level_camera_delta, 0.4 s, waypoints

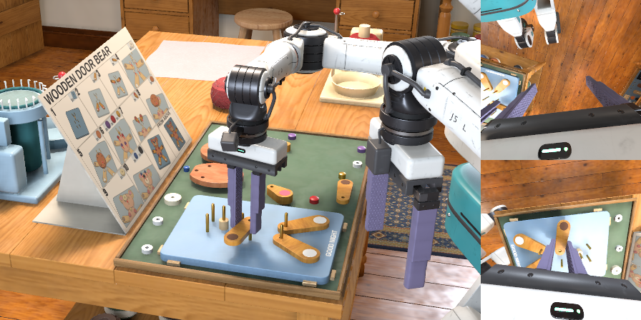R 16 732 1197, 0 100 -1, -88 0 48, 27. L 208 581 887, 0 100 0, 21 0 -98, 128. Camera 1601, 0 45 89, 100 -1 0

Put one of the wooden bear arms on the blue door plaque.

R500518500500500500473
